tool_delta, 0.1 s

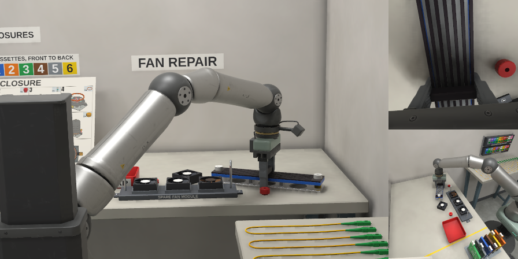R 186 486 1692, 0 100 0, -36 0 -93, 58. Camera 501, 0 20 98, 100 2 0

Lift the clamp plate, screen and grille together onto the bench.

R500500502500500500491
